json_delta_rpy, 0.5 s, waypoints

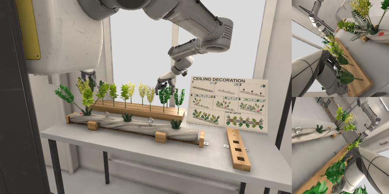R 714 -130 128, 25 7 -97, -29 96 0, 50, tips 11 6 134, 17 97 135, 7 47 80, -11 44 71. L 682 408 146, 28 2 -96, -6 100 0, 35, tips 12 -13 134, 16 -81 135, 7 -47 75, -11 -43 67. Base. Camera -272 -426 397, 88 38 -27, 39 -92 0

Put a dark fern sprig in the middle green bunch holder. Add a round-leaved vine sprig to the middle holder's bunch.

{"right": {"position": {"x": -0.4, "y": -1.0, "z": -0.2}, "rotation": {"roll": 0.4, "pitch": 0.1, "yaw": -0.5}, "grip": 0.49, "thumb": {"thumb_x": 0.2, "thumb_y": -1.7, "thumb_z": -0.1}, "index": {"index_x": 0.0, "index_y": 0.2, "index_z": 0.0}, "middle": {"middle_x": 0.0, "middle_y": 0.0, "middle_z": 0.1}, "ring": {"ring_x": 0.0, "ring_y": 0.3, "ring_z": -0.6}}, "left": {"position": {"x": -20.3, "y": -17.9, "z": 109.3}, "rotation": {"roll": 0.0, "pitch": 0.1, "yaw": 0.0}, "grip": 0.19, "thumb": {"thumb_x": -0.2, "thumb_y": -8.1, "thumb_z": -0.6}, "index": {"index_x": 1.2, "index_y": 9.0, "index_z": -1.0}, "middle": {"middle_x": 0.0, "middle_y": 0.0, "middle_z": -5.9}, "ring": {"ring_x": 0.0, "ring_y": -1.8, "ring_z": -5.9}}, "base": {"forward": 0.0, "left": -0.1, "turn_left": 0.0}}
